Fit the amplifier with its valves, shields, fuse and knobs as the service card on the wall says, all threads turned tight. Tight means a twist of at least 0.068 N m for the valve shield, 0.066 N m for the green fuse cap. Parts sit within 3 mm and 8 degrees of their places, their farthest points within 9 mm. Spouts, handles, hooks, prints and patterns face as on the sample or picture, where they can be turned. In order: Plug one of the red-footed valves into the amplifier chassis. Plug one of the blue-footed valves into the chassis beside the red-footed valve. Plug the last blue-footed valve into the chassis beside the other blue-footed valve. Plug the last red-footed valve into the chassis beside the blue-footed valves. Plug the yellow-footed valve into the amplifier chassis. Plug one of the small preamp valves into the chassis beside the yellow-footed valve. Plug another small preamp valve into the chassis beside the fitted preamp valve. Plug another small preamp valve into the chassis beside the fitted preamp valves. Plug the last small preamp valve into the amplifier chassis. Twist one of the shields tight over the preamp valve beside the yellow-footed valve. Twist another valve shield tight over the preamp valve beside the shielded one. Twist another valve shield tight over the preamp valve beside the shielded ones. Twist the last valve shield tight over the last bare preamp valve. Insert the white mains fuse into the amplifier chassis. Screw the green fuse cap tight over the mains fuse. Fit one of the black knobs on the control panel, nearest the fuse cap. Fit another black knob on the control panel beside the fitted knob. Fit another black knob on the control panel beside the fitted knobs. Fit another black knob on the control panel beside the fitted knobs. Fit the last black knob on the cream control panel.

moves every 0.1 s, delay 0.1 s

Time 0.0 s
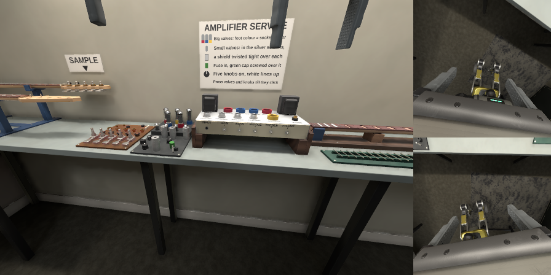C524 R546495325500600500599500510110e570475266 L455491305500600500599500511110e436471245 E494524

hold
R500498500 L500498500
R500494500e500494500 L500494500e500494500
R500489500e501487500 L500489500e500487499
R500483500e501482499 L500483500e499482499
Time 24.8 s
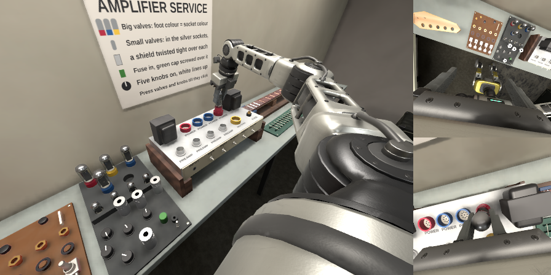C538 R516579415482596520575500567031e561535341 L415485254500600500567500574110e440465196 E452538

hold
hold
R500498499500500500510
hold
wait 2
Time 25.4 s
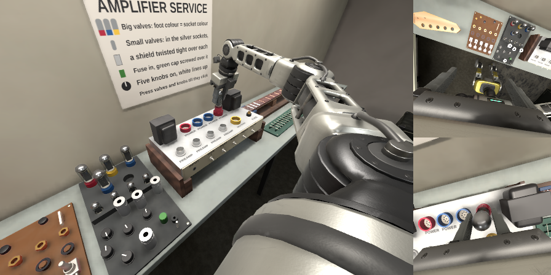C538 R516579415482596521575500567041e561535341 L415485255500600500567500574110e440465197 E452538

hold
hold
hold
R502492498
R504482496e504491498
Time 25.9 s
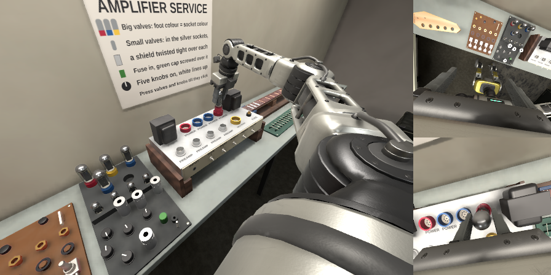C538 R516578415482596520575500567041e561534341 L415485254500600500567500574110e440465197 E452538

R506470494
R506463492
R502467489
R495476485500500500506
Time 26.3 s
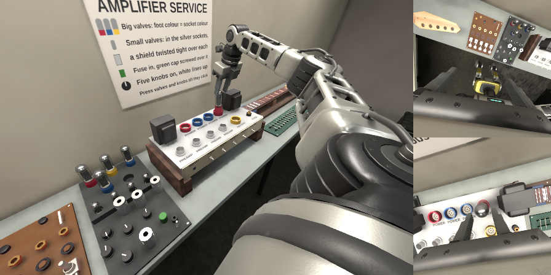C538 R518565412482596521575500567041e564530340 L415485254500600500567500574110e440465197 E452538

R480486477
R467495468
R460502464
R459505464499500500500
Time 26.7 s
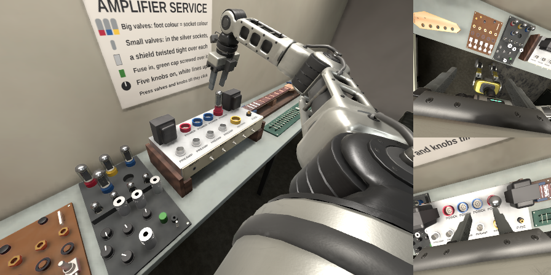C538 R508560400482596521575500567047e565530339 L415485254500600500567500574110e440465197 E452538

R458507464e491497503
R458508465499499500500
R458508465
R459508464
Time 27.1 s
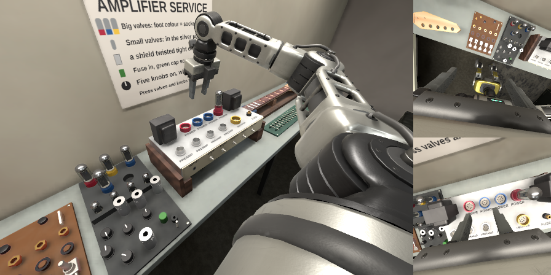C538 R490562385482596520574500567047e560529341 L415485254500600500567500574110e440465197 E452538

R459507465
R459508465
R458508465
R459508465
